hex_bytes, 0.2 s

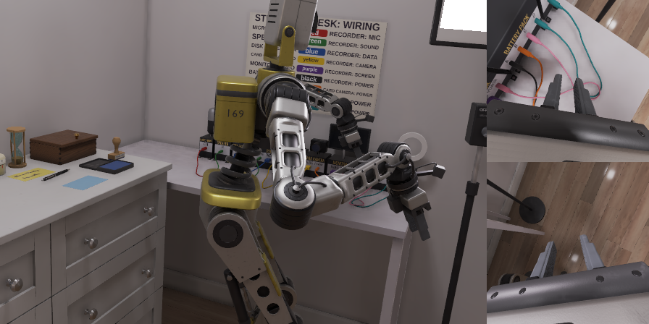R 458 465 1197, 45 89 10, 20 0 -98, 41. L 459 473 1852, 46 89 -4, -8 0 -100, 21. Base. Camera 1346, 2 26 96, 100 -8 0

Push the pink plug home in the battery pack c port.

800800800800800800A1A84C7B68538CA80366FCF0800800800
